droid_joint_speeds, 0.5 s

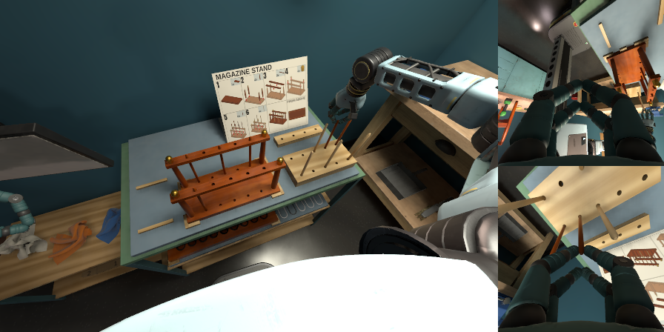R joints 91 70 -102 81 83 -70 -51, 534 -484 1002, 20 -12 -97, 44 90 -2, 4, tips 19 -9 131, 19 11 131, -19 7 130, -19 -5 130. L joints 118 88 -117 96 -54 104 -18, 347 382 1104, -30 -53 -79, 87 -50 0, 0, tips 19 8 130, 19 -5 131, -19 -8 130, -19 6 130. Torso joints 785. Base. Head -16 57. Camera 121 -20 1472, 53 -15 -84, -28 -96 0

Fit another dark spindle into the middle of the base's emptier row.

[0.20, 0.02, 0.14, 0.04, 0.02, -0.33, -0.04, 1.00, 0.000, 0.000, 0.000, 0.000, 0.000, 0.000, 0.000, 0.000, 0.000, 0.000, 0.000, 0.000, 0.00, 0.00, 0.00, 0.00, 0.00, 0.00, 0.00, 1.00, 0.000, 0.000, 0.000, 0.000, 0.000, 0.000, 0.000, 0.000, 0.000, 0.000, 0.000, 0.000, 0.000, 0.000, 0.000, 0.000, 0.00, 0.00]
